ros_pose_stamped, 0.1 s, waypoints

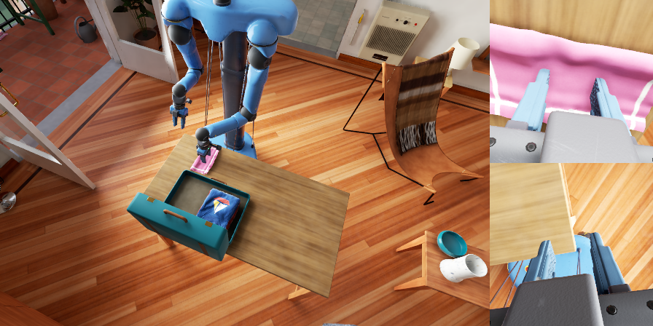R 305 -181 106, 34 0 -94, 0 -100 0, 41. L 397 40 14, 0 0 -100, -100 0 0, 48. Base. Camera 1097 530 1310, -50 -17 -85, -39 92 4
right_pose: {position: {x: 0.3055, y: -0.1813, z: 0.1059}, orientation: {x: -0.985, y: 0.000, z: -0.174, w: 0.002}}
right_gripper: {position: 0.0412}
left_pose: {position: {x: 0.3965, y: 0.0402, z: 0.0137}, orientation: {x: -0.707, y: 0.707, z: 0.001, w: 0.001}}
left_gripper: {position: 0.0484}
base: {forward: 0.0000, left: 0.0000, turn_left: 0.000}

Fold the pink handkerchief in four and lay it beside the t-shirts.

right_pose: {position: {x: 0.3055, y: -0.1812, z: 0.1061}, orientation: {x: -0.985, y: 0.000, z: -0.174, w: 0.002}}
left_pose: {position: {x: 0.3936, y: 0.0424, z: 0.0190}, orientation: {x: -0.711, y: 0.703, z: 0.000, w: 0.000}}
left_gripper: {position: 0.0454}
base: {forward: -0.0001, left: 0.0006, turn_left: 0.000}
